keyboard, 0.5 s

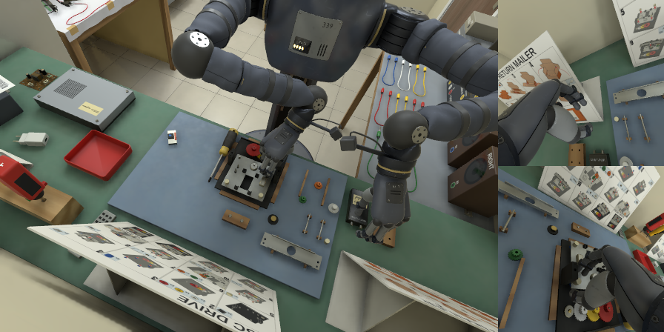R 141 658 419, -5 100 -4, -70 -6 -71, 33, tips 15 23 124, 24 71 125, 6 71 126, -10 41 63, -22 40 56. L 310 544 215, 1 100 0, 1 0 100, 34, tips 15 -22 124, 24 -71 126, 6 -72 126, -10 -40 66, -21 -39 59. Camera 708, 9 84 54, 99 -10 0

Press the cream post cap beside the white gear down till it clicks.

R> d2 r7 w5 i1 l1 little 0 0 1 L> x1
